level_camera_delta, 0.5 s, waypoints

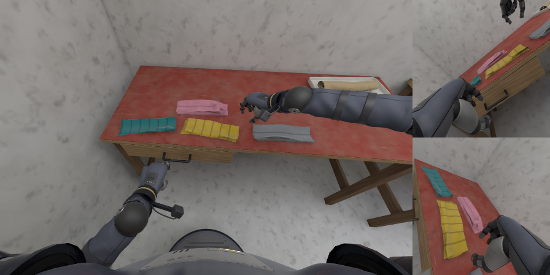R 162 482 451, -10 98 14, -56 -17 81, 22, tips 15 21 124, 15 72 125, 7 44 74, -10 40 66, -22 40 59. L -143 571 241, 4 93 37, -9 37 -92, 22, tips 15 -21 124, 15 -72 126, 6 -44 74, -10 -40 66, -21 -39 60. Base. Head 0 54. Camera 1437, 0 81 58, 100 0 0

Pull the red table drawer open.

R500534499500500500499t500500500i500500500m500500499r500500499l500500500 L500534500501500500499t500500500i500500500m500500500r500500500l500500500 B500500500 E499500
